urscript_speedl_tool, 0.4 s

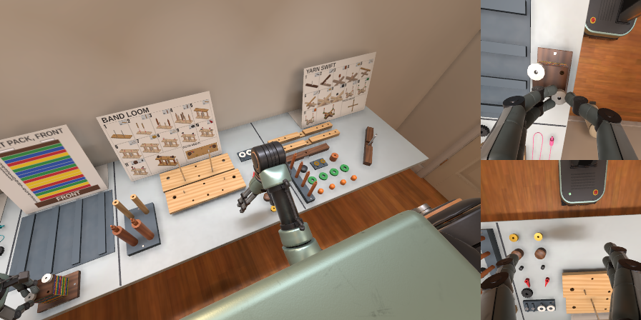R 71 652 324, 0 100 0, -92 0 -38, 126, tips 0 -75 146, 12 74 147, -12 74 147. L -581 688 43, 0 100 0, 44 -1 -90, 12, tips 0 15 145, 12 -13 146, -12 -15 146. Base. Camera 787, 0 80 60, 100 0 0

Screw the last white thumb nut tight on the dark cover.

speedl(in_tool([0.000, 0.000, 0.000, 0.00, 0.00, 0.00]), a=5) # right
rq_move(0) # right
set_thumb([0.000, 0.000, 0.000]) # right
set_index([0.000, 0.000, 0.000]) # right
set_middle([0.000, 0.000, 0.000]) # right
speedl(in_tool([-0.004, 0.000, 0.001, 0.00, -0.01, 2.08]), a=5) # left
rq_move(255) # left
set_thumb([0.000, 0.000, 0.000]) # left
set_index([0.000, 0.000, 0.000]) # left
set_middle([0.000, 0.000, 0.000]) # left
set_base([0.000, 0.000, 0.000])
